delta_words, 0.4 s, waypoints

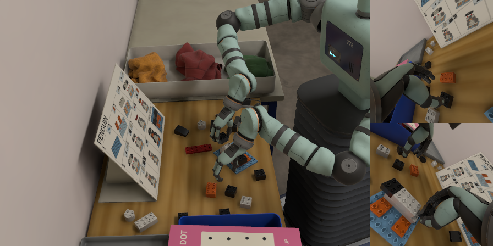R 61 1009 1098, 0 100 0, -82 0 -58, 26, tips 13 18 104, 20 57 105, 5 57 105. L 62 1000 925, 0 100 0, 83 0 56, 44, tips 12 -11 104, 20 -67 105, 5 -67 105. Base. Camera 1083, -4 65 76, 100 7 0

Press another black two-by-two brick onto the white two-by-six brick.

R right 2 down 22 near 1 close 15t502524492i499488496m500488496 L right 0 open 1t500500500i500500500m500500500
